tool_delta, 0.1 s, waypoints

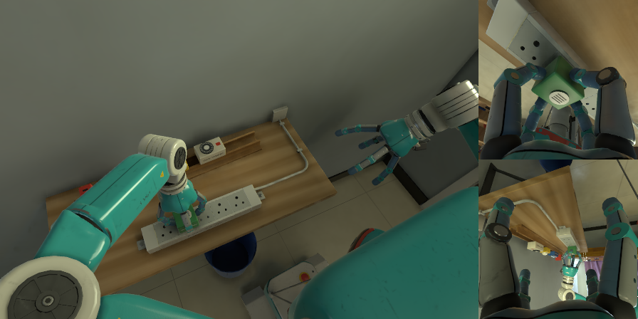R 296 564 359, -61 79 -6, -49 -43 -76, 126, tips 0 -73 123, 72 0 123, 0 72 123, -72 0 123. L -113 648 239, 7 98 -19, -40 20 89, 42, tips 0 28 121, 29 0 123, 0 -28 122, -30 0 123. Base. Camera 1551, 2 85 52, 100 -2 0

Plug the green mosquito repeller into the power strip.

R500500500501501499500m500500500 L500498478500501500507t500504500i503500500m500496500r496500500 B500500500
